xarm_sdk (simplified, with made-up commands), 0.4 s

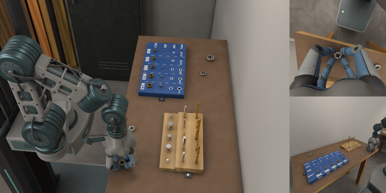R 339 -163 19, 0 0 -100, 49 87 0, 29, tips 0 -23 157, 23 0 157, 0 24 157, -24 0 157. Base. Camera 510 -789 980, -9 70 -71, 99 12 -2
arm.set_servo_cartesian([339.1, -163.1, 18.6, 179.8, 0.1, 150.4])
arm.set_gripper_position(152)
arm.move_thumb(0.0, -23.2, 157.3)
arm.move_index(23.0, 0.0, 157.3)
arm.move_middle(0.0, 24.4, 157.2)
arm.move_ring(-24.1, 0.0, 157.3)
base.move(0.0, 0.0, 0.0)

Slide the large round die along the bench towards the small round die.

arm.set_servo_cartesian([339.3, -163.2, 20.7, 179.8, 0.1, 150.4])
arm.set_gripper_position(185)
arm.move_thumb(0.0, -27.1, 157.3)
arm.move_index(27.2, 0.0, 157.3)
arm.move_middle(0.0, 26.4, 157.2)
arm.move_ring(-27.5, 0.0, 157.4)
